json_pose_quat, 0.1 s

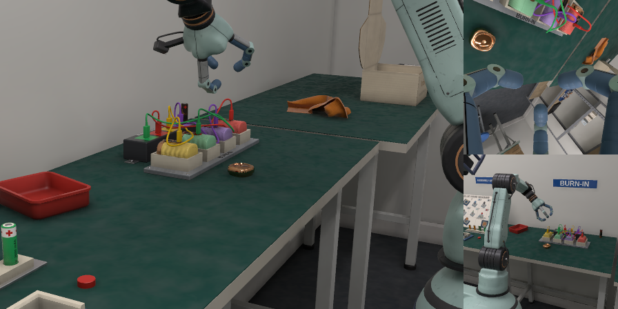R 468 -98 201, -2 -67 -74, -4 -74 67, 44, tips 0 -30 133, 26 15 132, -26 15 133. Base. Camera -85 1070 381, 40 -88 -26, -91 -42 3
{"arm": {"position": [0.468, -0.098, 0.201], "rotation": [0.359, 0.933, -0.023, -0.003], "gripper": 0.044, "thumb": [0.000, -0.030, 0.133], "index": [0.026, 0.015, 0.132], "middle": [-0.026, 0.015, 0.133]}, "base": [0.000, 0.000, 0.000]}

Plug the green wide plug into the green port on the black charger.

{"arm": {"position": [0.440, -0.098, 0.212], "rotation": [0.358, 0.933, -0.024, -0.006]}}
